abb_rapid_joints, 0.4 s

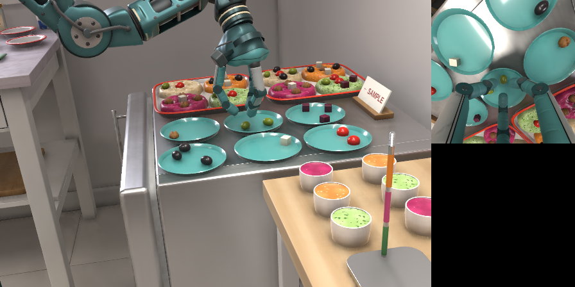R joints -28 30 79 -39 -98 -109, 529 162 903, -1 1 -100, -61 79 1, 24, tips 0 -20 153, 18 10 153, -17 10 152. Torso joints 727. Base. Camera 601 -752 1235, -14 90 -41, 99 11 -8
MoveAbsJ [-28.1,30.1,78.6,-39.4,-98.3,-109.4], vmax, fine, tool0;
g_MoveTo 24.2;
Set_thumb [0.0,-20.4,152.8];
Set_index [17.9,10.3,153.0];
Set_middle [-17.4,10.1,152.0];
Set_torso [726.8];
Set_base [0.0,0.0,0.0];

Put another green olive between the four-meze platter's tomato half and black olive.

MoveAbsJ [-28.1,30.0,77.5,-39.4,-97.3,-108.6], vmax, fine, tool0;
g_MoveTo 24.8;
Set_thumb [0.0,-20.8,152.9];
Set_index [17.6,10.0,153.2];
Set_middle [-17.0,9.3,152.0];
